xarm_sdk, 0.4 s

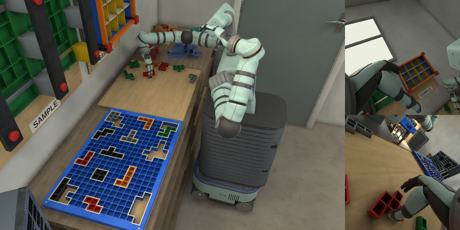R 600 -77 44, -1 0 -100, -52 86 0, 62, tips 12 2 104, 18 77 106, 3 76 106. L 197 265 474, 65 -49 -58, -63 7 -77, 81, tips 13 10 103, 18 -89 104, 3 -90 105. Base. Camera 51 1308 954, 21 -73 -65, -96 -29 2
right.set_servo_cartesian([600.3, -77.1, 44.0, 179.8, -0.3, -149.0])
right.set_gripper_position(652)
right.move_thumb(12.4, 2.0, 104.3)
right.move_index(18.0, 76.8, 105.6)
right.move_middle(3.4, 76.1, 105.6)
left.set_servo_cartesian([197.2, 265.4, 474.3, -126.9, -15.0, -115.6])
left.set_gripper_position(850)
left.move_thumb(12.7, 10.3, 103.3)
left.move_index(17.8, -89.0, 104.3)
left.move_middle(3.4, -89.5, 105.2)
base.move(0.0, 0.0, 0.0)

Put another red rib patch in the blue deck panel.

right.set_servo_cartesian([600.6, -76.9, 31.4, 179.9, -0.2, -149.0])
right.set_gripper_position(523)
right.move_thumb(12.5, 9.8, 104.3)
right.move_index(18.0, 71.9, 105.6)
right.move_middle(3.4, 69.8, 105.6)
left.set_servo_cartesian([196.7, 265.7, 474.3, -126.9, -15.0, -115.6])
